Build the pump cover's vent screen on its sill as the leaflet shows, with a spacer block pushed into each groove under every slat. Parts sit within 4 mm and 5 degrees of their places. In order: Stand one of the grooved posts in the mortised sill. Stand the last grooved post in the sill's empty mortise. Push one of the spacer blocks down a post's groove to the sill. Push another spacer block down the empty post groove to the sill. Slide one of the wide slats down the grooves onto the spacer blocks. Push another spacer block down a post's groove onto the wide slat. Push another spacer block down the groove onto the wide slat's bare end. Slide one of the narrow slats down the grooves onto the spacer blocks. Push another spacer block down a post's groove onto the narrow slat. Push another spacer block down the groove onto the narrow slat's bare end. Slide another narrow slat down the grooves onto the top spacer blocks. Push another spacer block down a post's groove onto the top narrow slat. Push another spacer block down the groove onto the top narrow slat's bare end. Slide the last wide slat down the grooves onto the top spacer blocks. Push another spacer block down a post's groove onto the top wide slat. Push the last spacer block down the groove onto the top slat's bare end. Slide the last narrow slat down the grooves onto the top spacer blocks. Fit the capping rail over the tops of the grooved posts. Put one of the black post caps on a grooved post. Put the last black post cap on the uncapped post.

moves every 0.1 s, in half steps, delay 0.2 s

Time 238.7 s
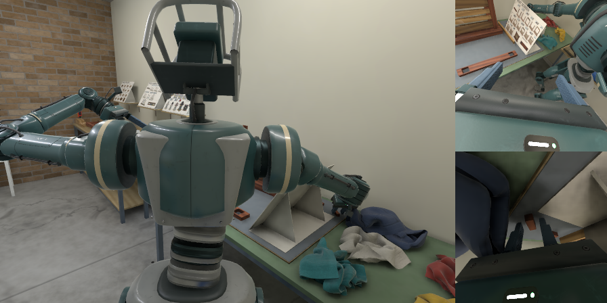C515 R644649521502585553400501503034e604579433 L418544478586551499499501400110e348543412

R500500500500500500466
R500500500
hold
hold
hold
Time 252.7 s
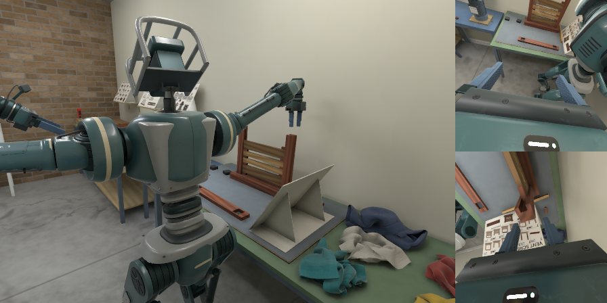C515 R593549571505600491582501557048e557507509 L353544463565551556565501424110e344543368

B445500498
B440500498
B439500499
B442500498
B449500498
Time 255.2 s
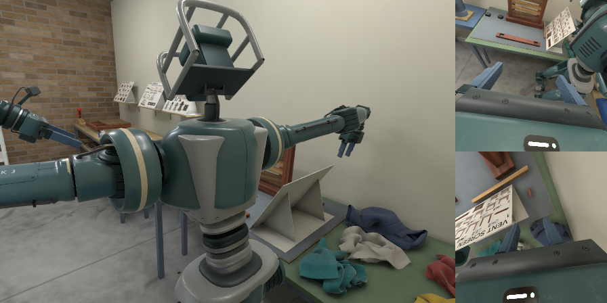C515 R644580530488597520588501547048e603526461 L390544426566551555564501423110e379543331

R524596522528510511500
R519598514526510510500
R510600503526510510500
R497598495526510510500
R481596486523508507500
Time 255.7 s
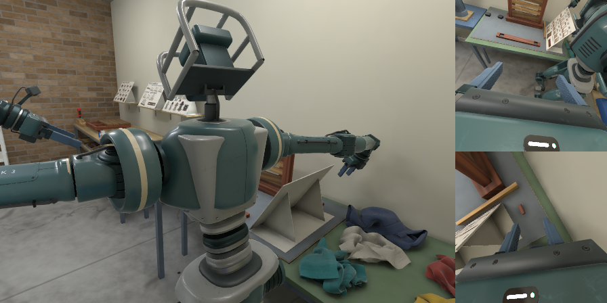C515 R651607536480587545592501540048e606548463 L390544426566551555564501423110e379543331

R465590485521506507500
R444574499515504505500
R430560516508504502500e490544457
R438554531
R460554536
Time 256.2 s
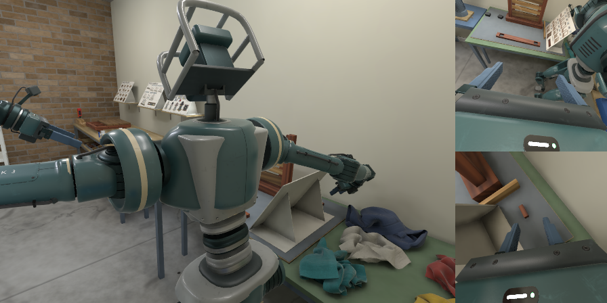C515 R644629534477576561594500535048e605567451 L390544426566551555564501423110e379543331

R478548531
R489540522
R495522511
hold
hold
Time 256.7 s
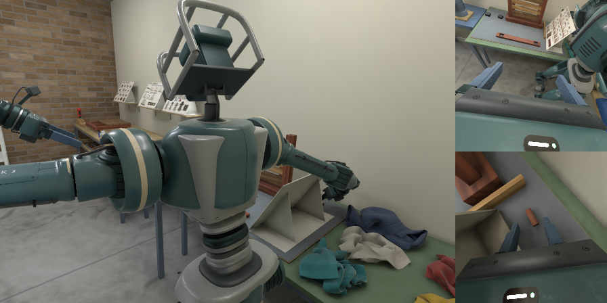C515 R633644543478575562594500534048e602575454 L390544426566551555564501423110e379543331

hold
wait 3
R499516510
R497532518
R493536521
R495530517
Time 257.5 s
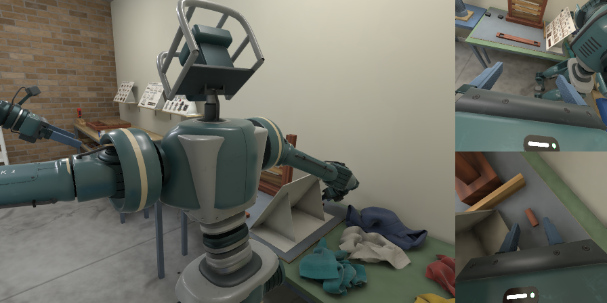C515 R633645543478575562594500534048e601576456 L390544426566551555564501423110e379543331

R497518510
hold
hold
R501498498500500500460
R500500500500500500460
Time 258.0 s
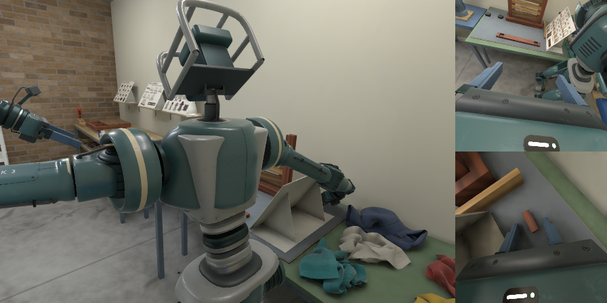C515 R632652547478575562594500534048e598580462 L390544426566551555564501423110e379543331

R500500500500502500460
R500500500500500500463
R501500498500500500500
hold
hold
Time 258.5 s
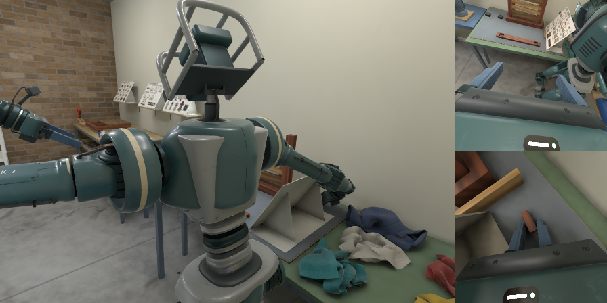C515 R632651546478575562594500534019e598580462 L390544426566551555564501423110e379543331

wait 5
R499502502
hold
hold
hold
R501476503
R510452503
R533436502
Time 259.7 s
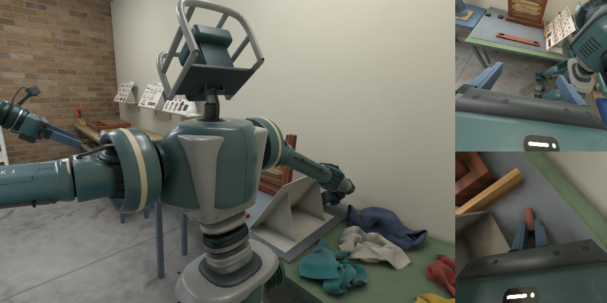C515 R632651547478575562594500534015e598580462 L390544426566551555564501423110e379543331

R554428502
R561422504
R556416509
R542408513
R527402515
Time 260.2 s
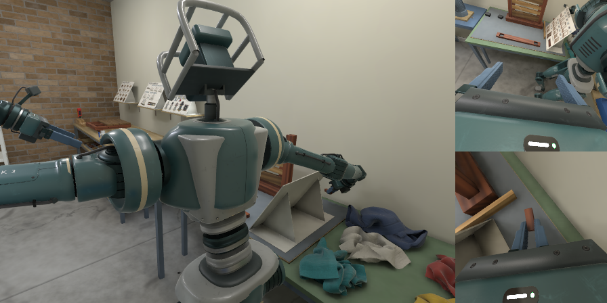C515 R644632547478575562594500534015e602570465 L390544426566551555564501423110e379543331

R510400516
R494398519
R477402520e515454473
R464404522
R456406522
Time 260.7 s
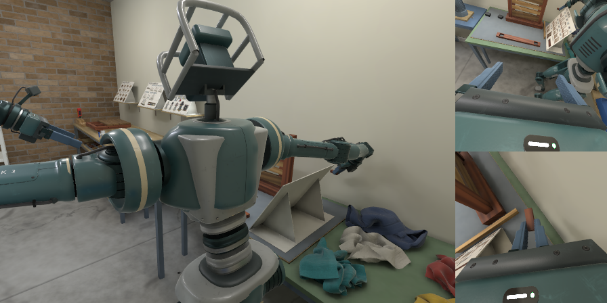C515 R647605552478576562594500533015e604556469 L390544426566551555564501423110e379543331

R449410524
R446414527
R444416531
R442420532502498501500
R438422537e495468515
